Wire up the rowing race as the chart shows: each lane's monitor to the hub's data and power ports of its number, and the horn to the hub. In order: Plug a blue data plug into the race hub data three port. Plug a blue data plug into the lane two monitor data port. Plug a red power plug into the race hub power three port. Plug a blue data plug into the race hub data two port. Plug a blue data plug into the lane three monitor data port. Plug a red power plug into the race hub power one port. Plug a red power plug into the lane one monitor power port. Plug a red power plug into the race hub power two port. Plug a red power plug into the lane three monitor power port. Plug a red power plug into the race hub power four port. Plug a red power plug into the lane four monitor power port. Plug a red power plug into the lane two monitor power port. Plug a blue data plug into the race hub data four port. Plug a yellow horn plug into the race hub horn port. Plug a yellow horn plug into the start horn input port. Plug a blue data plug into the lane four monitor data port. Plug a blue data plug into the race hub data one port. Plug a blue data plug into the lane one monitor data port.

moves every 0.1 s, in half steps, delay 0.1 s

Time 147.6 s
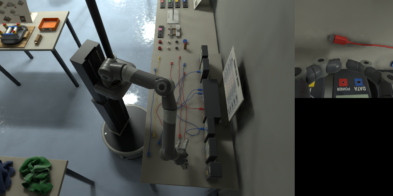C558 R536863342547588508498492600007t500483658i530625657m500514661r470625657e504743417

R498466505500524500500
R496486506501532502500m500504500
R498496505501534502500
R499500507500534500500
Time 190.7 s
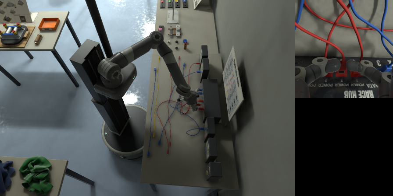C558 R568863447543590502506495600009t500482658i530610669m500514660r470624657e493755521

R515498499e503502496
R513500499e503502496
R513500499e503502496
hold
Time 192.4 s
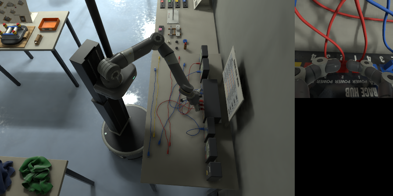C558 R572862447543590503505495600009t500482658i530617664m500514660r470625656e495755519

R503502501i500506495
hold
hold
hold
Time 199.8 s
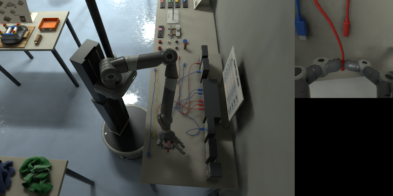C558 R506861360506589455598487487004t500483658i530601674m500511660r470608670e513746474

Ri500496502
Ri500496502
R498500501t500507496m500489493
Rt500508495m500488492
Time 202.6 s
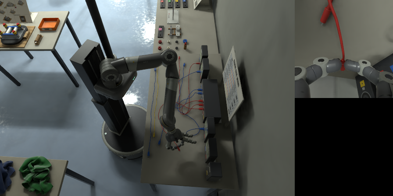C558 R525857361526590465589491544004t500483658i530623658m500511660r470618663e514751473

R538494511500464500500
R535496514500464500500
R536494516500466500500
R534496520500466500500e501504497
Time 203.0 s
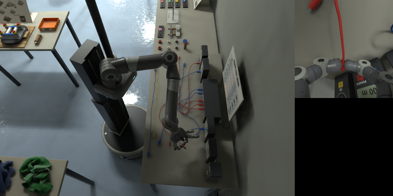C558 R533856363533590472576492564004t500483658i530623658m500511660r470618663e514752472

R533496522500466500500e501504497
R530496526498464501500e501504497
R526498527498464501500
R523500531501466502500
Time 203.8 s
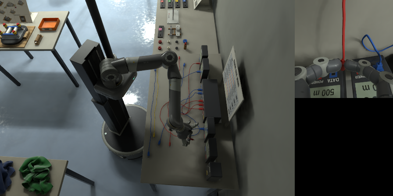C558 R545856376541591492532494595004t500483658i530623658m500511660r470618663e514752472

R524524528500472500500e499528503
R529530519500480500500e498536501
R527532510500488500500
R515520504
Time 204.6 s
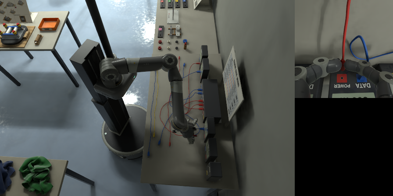C558 R553863383542591501509494599004t500483658i530624658m500511660r470618663e514759472

R519500498
R536500496
R540500496
R536498496
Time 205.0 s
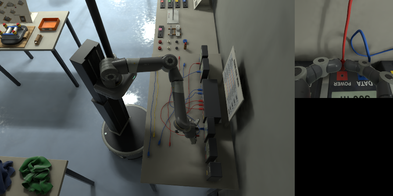C558 R559863383542591501510494599004t500483658i530624658m500511660r470618663e514759470

R528498498
R522500499
R515500499
R513500499e499508503
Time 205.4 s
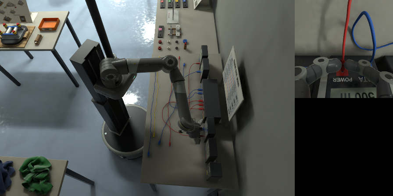C558 R564863382541591501509494599004t500483658i530624658m500511660r470618663e514760469

R510500498
R513500499
hold
R508498498499500498500i500504496r500506495
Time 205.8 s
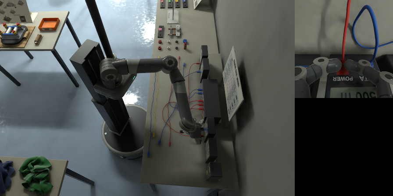C558 R565863382541591501509494599004t500483658i530624658m500511660r470619662e514761469

hold
hold
R503498501t500507496i500503497m500489494r500500499
R498500501t500502499i500501499m500496498
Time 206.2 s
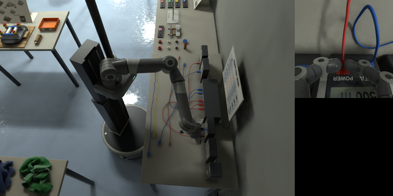C558 R565863382542591501509495599004t500483658i530624657m500511660r470622660e514761469

R492502502501494493500t500499500i500500501m500501500r500498501
R486506504503488488500t500498500m500502500r500501499
R489514501503492492500t500496500m500504500
R496516500t500495500m500505500
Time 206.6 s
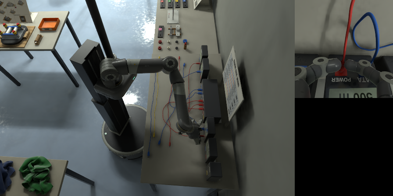C558 R564864382547588504503493600006t500482658i530623658m500512660r470615665e514760467

R501512502t500498500i500501499m500506500r500506495
Rr500505496
Rr500505496
Rr500505496
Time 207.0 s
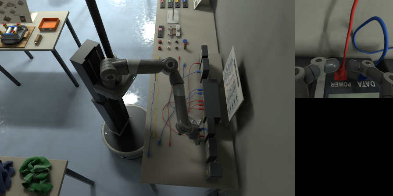C558 R564866383547588505503493600014t500479658i530624657m500517660r470619662e514762466

Rt500506500m500495500r500505495
R498500501
Rm500495500
Rt500504500m500495500
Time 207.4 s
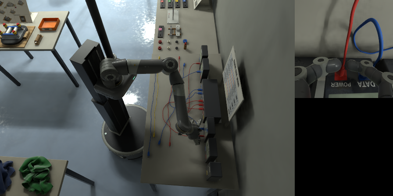C558 R564866383547588505503493600006t500484658i530624657m500513660r470620661e514762466

R500498500t500504500m500495500
R504496500t500499499m500494499
R510494498t500503498m500495497
R514496498t500509494i500496504m500485491r500502498
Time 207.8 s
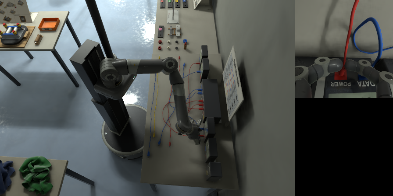C558 R564865382547588505503493600002t500485658i530624657m500510661r470620661e514761466

R517498499t500516490i500493506m500477484r500498501
R518498500t500518489i500493506m500473481r500495504
R521498501i500492506r500494504
R521500501i500492506m500474482r500496503
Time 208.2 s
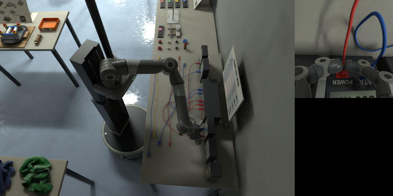C558 R566865382547588505503493600000t500487657i530617664m500509659r470612668e514761465

R514500502i500492506r500498502
R507498506499498498500i500492505e499504507
R501498506i500492505r500500499e499504507
R499500503r500498501e500502500
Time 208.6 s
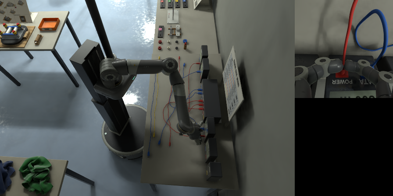C558 R566865382547588505503493600000t500487657i530607671m500509659r470608670e514762466

Ri500493504r500495503e500500500
R501498502r500493504
hold
Ri500498501r500497501
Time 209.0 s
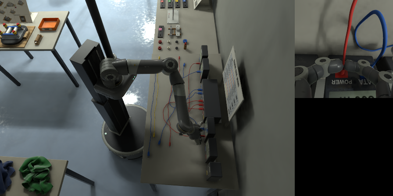C558 R565865382547588505503493600000t500487657i530601674m500509659r470603673e514762466

R499500503t500511493i500505497m500482488r500505497
R496498502t500499498i500515491m500498496r500516490
R495498503t500491500i500520486m500510500r500516489
R490492502t500490501i500518486m500512501r500514489
R479474503t500490502i500510491m500513502r500511491
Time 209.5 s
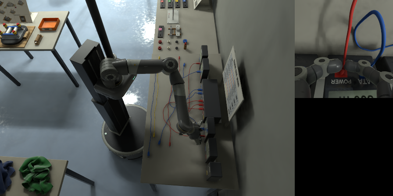C558 R565865383547588505502493600007t500482657i530616665m500513658r470615665e514761467

R473454508500498500500t500495501i500509492m500506501
R465442530501492502500t500499500i500509492r500505496
R462442551501486502500m500499500e497458546
R466460573503480501500i500505496
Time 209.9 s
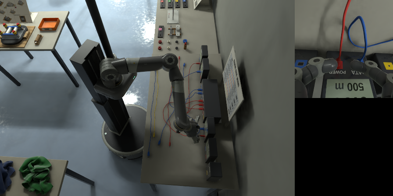C558 R559856386547588506500493600023t500476658i530620661m500522660r470624657e514754470

R475484592503476501500i500504496
R480498598501474502500i500502498e486488560
R482502599501472502500e483494563
R482504599503472501500e482496560
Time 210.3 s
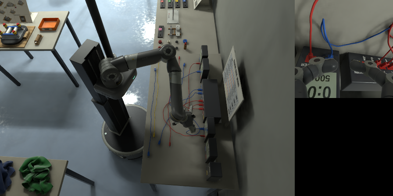C558 R553850407544588515480493598021t500477658i530625657m500521660r470625657e511748488

R482504599503472501500
R482504599501472502500
R483502601501472502500
R482504599503472501500e473494555
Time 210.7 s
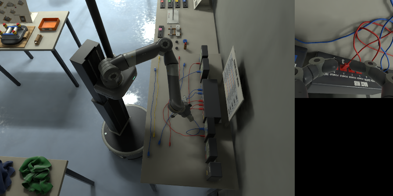C558 R549851427540588524462493592021t500477658i530625656m500521660r470625657e507746498

R482504599503472501500e468498559
R482504597501474502500e464498559
R482502599501474502500e461496558
R482502599501472502500
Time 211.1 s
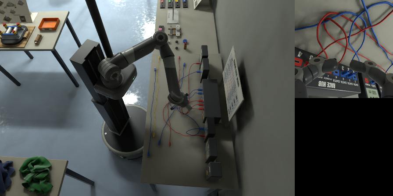C558 R545852452533589533442492581021t500477658i530625656m500521660r470625657e497745516

R484502598503472501500
R484504598503474501500e456496552
R484504598501472502500
R482504599501472502500
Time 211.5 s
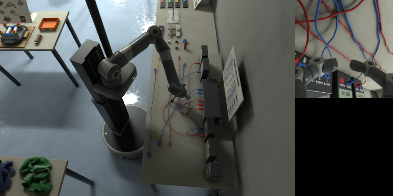C558 R541853472526589539428491569021t500477658i530625656m500521660r470625657e489744525

R482502599501474502500e449498546
R484502598501474502500
R483502601501472502500
R482502599501472502500e449498537
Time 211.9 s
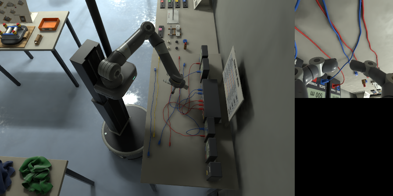C558 R538853495516589543415490552021t500477658i530625656m500521660r470625657e478743536

R484502598501474502500e450504535
R482504599501474502500
R482504599500472500500
R484502598500472500500
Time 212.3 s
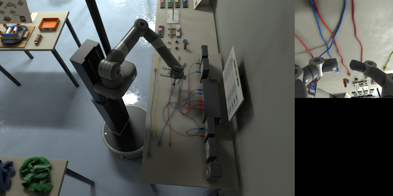C558 R534854517505589545406489533021t500477658i530625656m500521660r470625657e467743543

R483502601501474502500e457508522
R483504601501474502500
R483508596500474500500
R486514588500478500500
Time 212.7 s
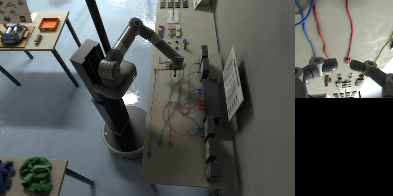C558 R529855542494589545401488510021t500477658i530625656m500521660r470625657e455745549

R487522577501482502500
R492526559502488499500e487524506
R496526539502492499500e491526504
R498514519
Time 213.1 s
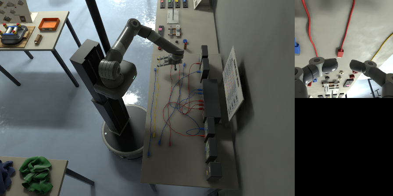C558 R527861558488589543401488498021t500477658i530625656m500521660r470625657e453750550

hold
hold
hold
R499518512500508500500
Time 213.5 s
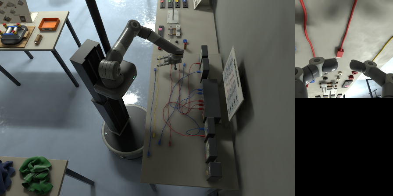C558 R527862559488589544401488497021t500477658i530625656m500521660r470625657e453750550

R498538523500514500500
R497544521500514500500
R498538514500512500500
R499530507
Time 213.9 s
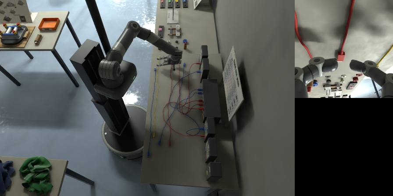C558 R527869563491589545401487506021t500477658i530625656m500521660r470625657e452755551

R499522503e492522502
R500514500e492518502
R500508500e496506500
hold
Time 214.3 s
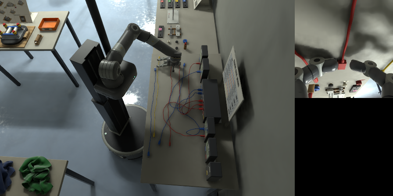C558 R527874564492589545401487508021t500477658i530625656m500521660r470625657e451758551

hold
hold
hold
R499500498500500500500t500504500m500496500
Rt500505500m500495500
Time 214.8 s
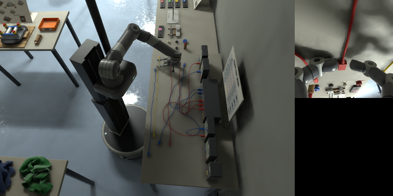C558 R527874564492589545401488508021t500477658i530625656m500521660r470625657e451758551

Rm500495500
Rt500504500m500495500
Rt500503500m500495500
Rt500503500m500495500
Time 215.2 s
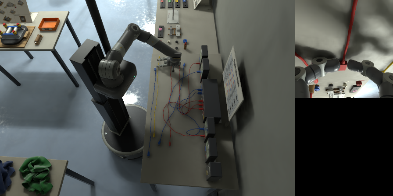C558 R527874564492589545401488508011t500481658i530625656m500516660r470625657e451758551

Rt500501498i500499501m500495497r500499501
Rt500508494i500494505m500485490r500494505
Rt500514490i500493506m500476482r500493506
Rt500517489i500493506m500474481r500493506
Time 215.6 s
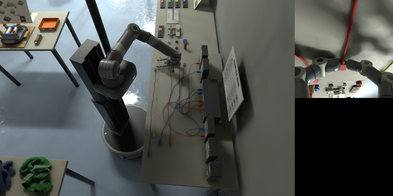C558 R527874564492589545401488508009t500481658i530624658m500514660r470624658e451758551

Rt500519489i500492506m500472481r500492506
R500492500i500492506r500492506
R500484500i500492506r500492506
R500470500t500520487i500492505m500472482r500492505
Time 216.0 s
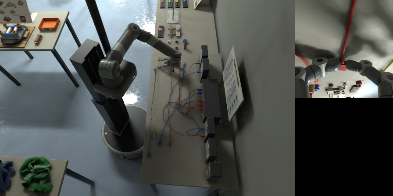C558 R527873564492589545401488508009t500481659i530615665m500513659r470614666e451758551

R500458500i500492505r500492505
R500450500i500492505r500494504
R500452500t500521485i500492505r500493504e489474505
R500470500t500522484m500476484r500495503
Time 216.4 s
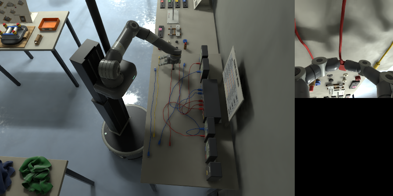C558 R527865564493589545401488508007t500480661i530605671m500510658r470605672e450751552

Rt500523484m500486495r500498501
Rt500522485i500499500m500485496r500498501
Rr500499500
Ri500499500m500484493
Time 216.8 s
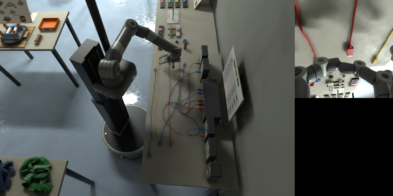C558 R527861564492589545401488508000t500483661i530599675m500501652r470600674e449750552

Rt500522484i500497501m500482491r500498500
Rt500522484r500497501
R499500498i500497501
R498500486t500517488i500505497m500489495r500505498
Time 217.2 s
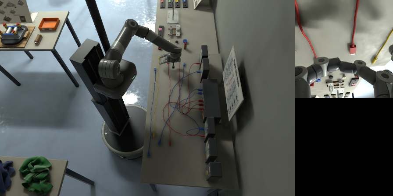C558 R527861564492589545401488508000t500483661i530597676m500502653r470597675e449750552

R498502472500498500500t500504495i500517490m500504503r500516491
R499502478t500495497i500522487m500518507r500521486
Rt500493497i500520486m500519507r500520486
Ri500514490r500514489
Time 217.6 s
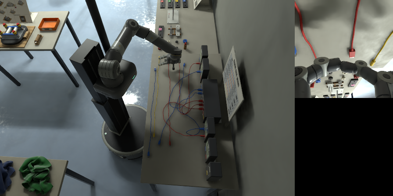C558 R526862560492589545401488507000t500484659i530610668m500506655r470610668e450749552

Rt500496500i500508493
Rr500504497
R495506503500496500500
R479522517500484500500
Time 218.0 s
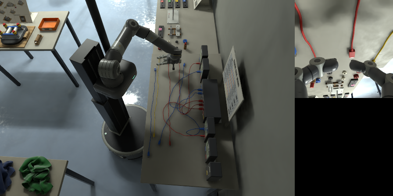C558 R526862560492589545401488506020t500477658i530624657m500521660r470625657e450750552

R467538529500476500500
R469542528500478500500
R476536520500484500500e492534502
R488528508
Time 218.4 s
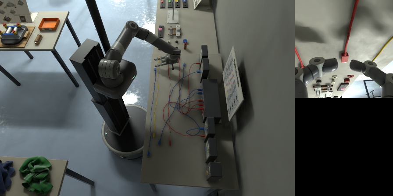C558 R520870566485589543401487491021t500477658i530624657m500521660r470625657e448756552

R496520502
R500514500
hold
R500502500i500499501
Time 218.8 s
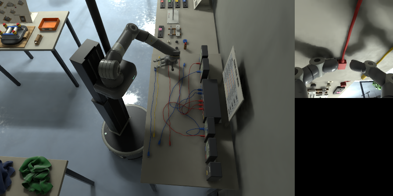C558 R519874566484589542401487489021t500477658i530625656m500521660r470625657e448759552

Ri500498502
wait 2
Rt500505500i500500501m500495500
hold
Rm500495500
Rt500504500m500495500
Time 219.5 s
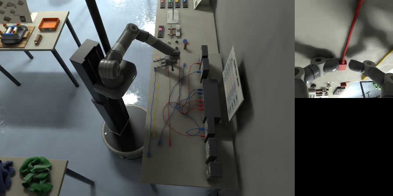C558 R519874566484589542401487489013t500481658i530625656m500517660r470625657e449759552

Rm500495500
Rt500503500m500495500
Rt500503497i500499501m500493495r500499501
Rt500509493i500496504m500482488r500495504
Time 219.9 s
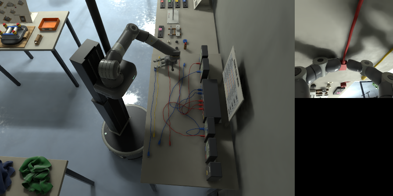C558 R519874566484589542401487489009t500482659i530625657m500515661r470625657e449759552

Rt500516489i500492507m500474481r500492507
Rt500517489i500490508m500474482r500492506
R500500500t500519488m500473481r500492506
R500494500501500497500i500491508m500473482r500492506
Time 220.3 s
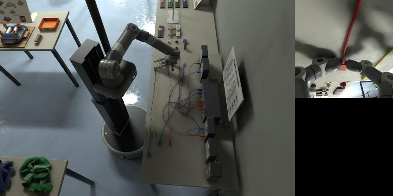C558 R519874566483589542402486489009t500481659i530623659m500514660r470617664e449758552

R501484502i500492506r500492505
R501470502i500492506r500492505
R500456500t500518488i500492506m500476485r500492505
R500448500t500514490i500492505m500481489r500492505e488466508
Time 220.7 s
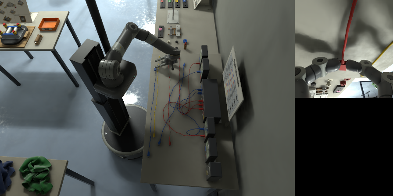C558 R519869566484589542401487489009t500481659i530614666m500513660r470607670e447754552

R499454498t500511493i500492505m500486493r500492505e489472505
R500474500i500492505m500487494r500492504e496486502
Rt500510493i500492505r500496502
Ri500492504m500487493
